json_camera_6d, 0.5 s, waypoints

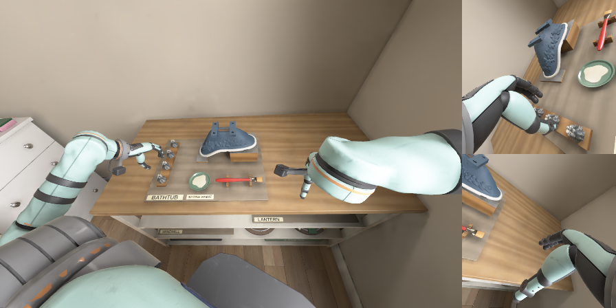R 196 64 398, 6 66 75, 45 -69 57, 81, tips 13 -10 103, 18 89 104, 3 90 105. L -287 27 578, 9 60 80, -55 70 -46, 46, tips 13 -10 105, 18 -71 106, 3 -68 105. Base. Head 27 42. Camera 581, -6 -66 -75
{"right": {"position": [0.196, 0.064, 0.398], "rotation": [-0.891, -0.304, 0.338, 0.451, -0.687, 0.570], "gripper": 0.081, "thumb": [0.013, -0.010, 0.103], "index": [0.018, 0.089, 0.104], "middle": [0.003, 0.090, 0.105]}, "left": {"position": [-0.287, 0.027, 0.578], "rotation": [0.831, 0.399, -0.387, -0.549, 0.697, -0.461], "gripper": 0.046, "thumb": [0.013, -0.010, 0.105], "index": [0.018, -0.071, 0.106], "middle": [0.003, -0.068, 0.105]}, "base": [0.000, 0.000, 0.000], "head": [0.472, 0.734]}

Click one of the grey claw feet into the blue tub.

{"right": {"position": [0.196, 0.063, 0.398], "rotation": [-0.891, -0.305, 0.337, 0.451, -0.688, 0.569], "gripper": 0.081, "thumb": [0.013, -0.010, 0.103], "index": [0.018, 0.089, 0.104], "middle": [0.003, 0.090, 0.105]}, "left": {"position": [-0.305, 0.082, 0.627], "rotation": [0.812, 0.430, -0.394, -0.577, 0.689, -0.438], "gripper": 0.018, "thumb": [0.014, -0.033, 0.101], "index": [0.018, -0.050, 0.103], "middle": [0.004, -0.057, 0.103]}, "base": [0.000, 0.000, 0.000], "head": [0.470, 0.734]}
